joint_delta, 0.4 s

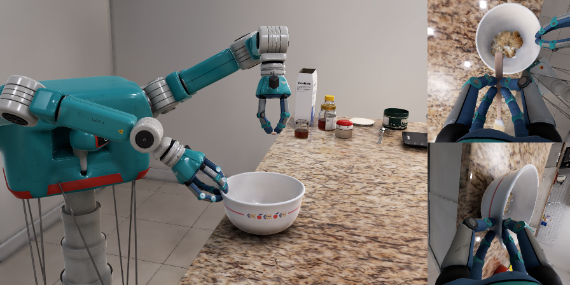R joints 116 9 -105 58 127 -21 44, 562 218 92, 36 69 -62, 83 7 56, 12, tips 0 -17 122, 10 0 123, 0 9 124, -18 0 124. L joints 120 78 -99 81 -64 84 -52, 535 375 212, 24 -10 -96, 20 -97 15, 11, tips 0 12 121, 13 0 122, 0 -12 122, -14 0 123. Torso joints 376. Camera 1475 -268 536, -85 43 -30, 45 89 0

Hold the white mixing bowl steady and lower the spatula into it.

R499501499502499505500488t500501499i495500498m500493496r507500497 L478356497366494406571489t500493496i487500493m500513492r515500492 T501
